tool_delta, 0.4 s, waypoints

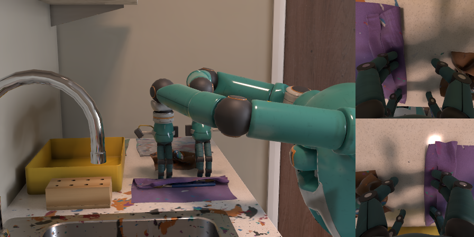R 67 385 1244, 1 100 0, 11 0 -99, 69, tips 0 -44 146, 12 43 147, -12 42 147. L -44 386 1229, -1 100 0, -11 0 99, 70, tips 0 44 145, 12 -44 147, -12 -43 147. Base. Camera 412, 0 18 98, 100 1 0

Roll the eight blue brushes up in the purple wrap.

R500510501500500500501t500500500i500500500m500500500 L500490501500500500501t500500500i500499500m500500500 B500500500
